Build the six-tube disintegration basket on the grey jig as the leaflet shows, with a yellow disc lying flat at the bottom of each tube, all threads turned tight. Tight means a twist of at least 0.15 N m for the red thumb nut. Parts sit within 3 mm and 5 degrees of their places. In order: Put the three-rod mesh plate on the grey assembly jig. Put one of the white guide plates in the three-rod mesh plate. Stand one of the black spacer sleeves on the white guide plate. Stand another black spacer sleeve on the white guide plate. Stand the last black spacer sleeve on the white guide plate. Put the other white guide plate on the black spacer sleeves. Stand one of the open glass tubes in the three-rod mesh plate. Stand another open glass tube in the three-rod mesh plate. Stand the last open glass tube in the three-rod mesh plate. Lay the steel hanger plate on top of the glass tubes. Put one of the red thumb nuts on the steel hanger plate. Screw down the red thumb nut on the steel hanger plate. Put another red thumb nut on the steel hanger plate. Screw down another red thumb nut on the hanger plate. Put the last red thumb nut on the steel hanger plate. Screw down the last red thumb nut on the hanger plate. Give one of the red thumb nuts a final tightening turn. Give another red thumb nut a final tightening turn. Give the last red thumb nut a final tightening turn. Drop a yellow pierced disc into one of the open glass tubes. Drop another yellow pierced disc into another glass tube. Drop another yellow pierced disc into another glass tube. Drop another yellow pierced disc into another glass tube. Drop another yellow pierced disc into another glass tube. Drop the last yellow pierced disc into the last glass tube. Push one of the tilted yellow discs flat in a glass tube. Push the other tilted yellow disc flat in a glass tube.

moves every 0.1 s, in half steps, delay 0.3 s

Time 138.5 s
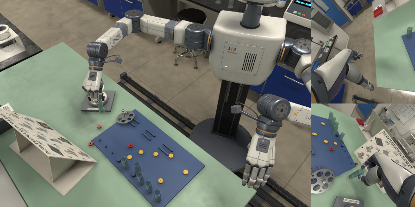C548 R423711445495599491479490403009t514531624i516565626m506545563r490543556l478542551e462672548 L564697350500600500537500593096t515512623i521394624m504394625r487393622l472396602e649682380

R508556490
R502546496
R500528500
R500512500
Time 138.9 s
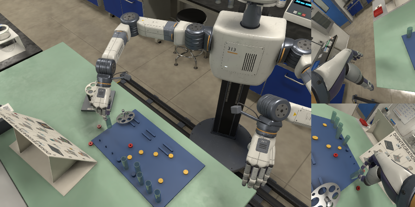C548 R431723433495599491479490403009t514531624i516564626m506545563r490543556l478542551e458671541 L564697350500600500537500593096t515512623i521394624m504394625r487393622l472396602e649682380

hold
hold
hold
R498498500504500496500
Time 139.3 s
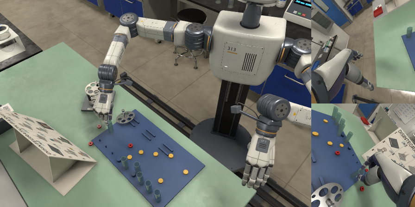C548 R431729432495599490479489403009t516530624i515564625m506545563r490543556l478542551e457672540 L564697350500600500537500593096t515512623i521394624m504394625r487393622l472396602e649682380

R496498498506500492500
R498498498508500490500t500512497
R500500498506500492500
R500498498504498494500
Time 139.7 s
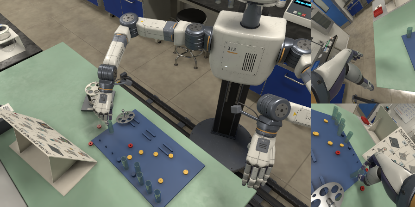C548 R431729432497600492478492403009t516530624i515564625m506545563r490543556l478542551e457672539 L564697350500600500537500593096t515512623i521394624m504394625r487393622l472396602e649682380

hold
hold
hold
R500502500
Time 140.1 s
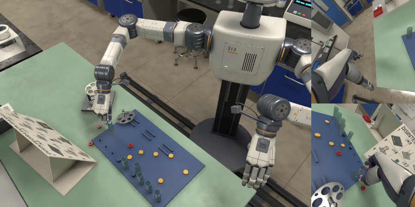C548 R431729432502600495479495402009t515530624i516564625m506545563r490543556l478542551e456672537 L564697350500600500537500593096t515512623i521394624m504394625r487393622l472396602e649682380

R500504500
R500506502
R498506502
R500506500
R500506500502502500500
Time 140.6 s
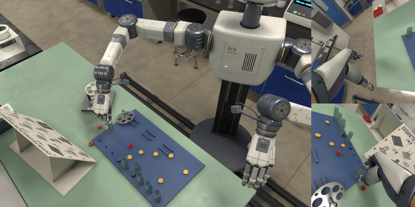C548 R431729432502600495479495402009t515530624i516564625m506545563r490543556l478542551e456672537 L564697350500600500537500593096t515512623i521394624m504394625r487393622l472396602e649682380

R500506500
R500506500
R500506500
R500506500
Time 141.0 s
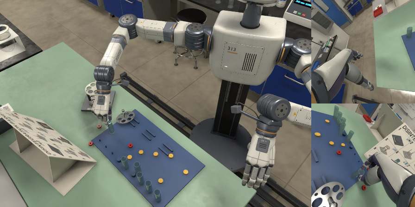C548 R431730432502600495478496402009t515530624i516564625m506545563r490543556l478542551e456672537 L564697350500600500537500593096t515512623i521394624m504394625r487393622l472396602e649682380

R500504500
R500500500
hold
hold
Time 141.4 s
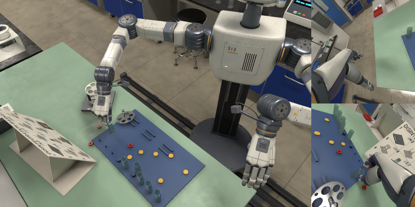C548 R431731432502600496478496403009t515530624i516564625m506545563r490543556l478542551e456672536 L564697350500600500537500593096t515512623i521394624m504394625r487393622l472396602e649682380

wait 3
Rt501506499i501494499
Rt500501500i500499500
Rt500498500i500502500
Rt500496500i500504500
Rt500490500i500509500m500500502r500499502l500499501
Rm500499506r500498506l500499503
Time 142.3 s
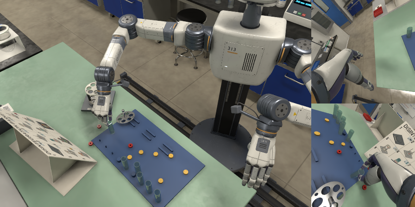C548 R431731432502600496478496403011t515529624i516565626m506545563r490543556l478542551e456672536 L564697350500600500537500593096t515512623i521394624m504394625r487393622l472396602e649682380

Rr500499505
Rt500498500m500500506r500499503l501499505
Rm500500505r500500502
Rm500499505r500500502l500500503
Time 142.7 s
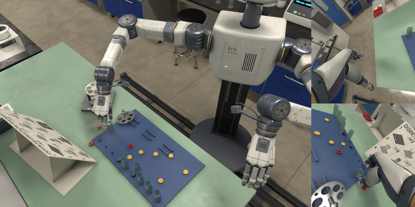C548 R431731432502600496478496403024t515519624i515574626m506544568r490541560l478541554e456672536 L564697350500600500537500593096t515512623i521394624m504394625r487393622l472396602e649682380

Rr500500502l500500502
Rr500500502
Rr500500502
Rr500500502l501500501
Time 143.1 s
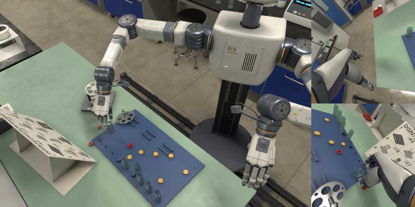C548 R431731432502600496478496403025t515519624i515574626m506544573r490541563l478540557e456672536 L564697350500600500537500593096t515512623i521394624m504394625r487393622l472396602e649682380

Rr500500502
R500496500t500501500i499499500l501499501
R500476500t501506499i500494499r500499500l500499500
R500456500t500501500i500499500r500499500
R502462500498500504500t500505499i500495499r500500499
R504482500498498506500t500499500i500501500r500500501
R504498500498498506500
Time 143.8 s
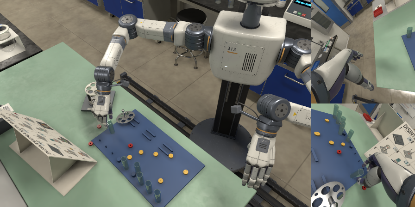C548 R431730432502600496478496403022t515521624i515573625m506543574r490540566l479539559e456672536 L564697350500600500537500593096t515512623i521394624m504394625r487393622l472396602e649682380

Rr500500501
hold
hold
R498514500502500500500
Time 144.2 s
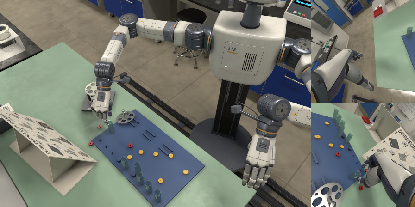C548 R431725432499600494479494402020t515522624i515571625m506543574r490540566l479539559e457671538 L564697350500600500537500593096t515512623i521394624m504394625r487393622l472396602e649682380

R498528500502502498500
R498536500
R500530500
R500516500
